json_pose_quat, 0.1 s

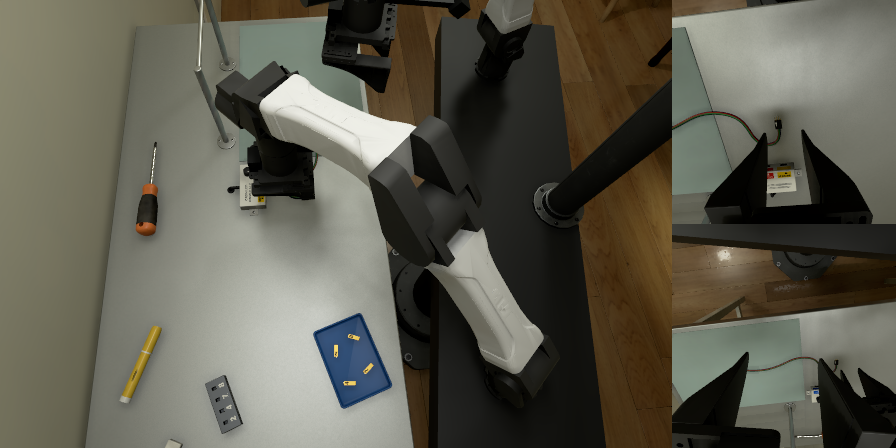R 289 -150 993, 3 3 -100, 3 100 4, 75. L 395 12 867, 0 1 -100, -17 98 1, 37. Camera 322 357 1546, 3 -38 -93, -99 -10 1
{"right": {"position": [0.289, -0.150, 0.993], "rotation": [0.013, 0.015, 1.000, 0.017], "gripper": 0.075}, "left": {"position": [0.395, 0.012, 0.867], "rotation": [0.003, -0.087, 0.996, 0.003], "gripper": 0.037}}

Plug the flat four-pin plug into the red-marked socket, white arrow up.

{"left": {"position": [0.408, 0.004, 0.848], "rotation": [-0.002, -0.100, 0.995, 0.000]}}
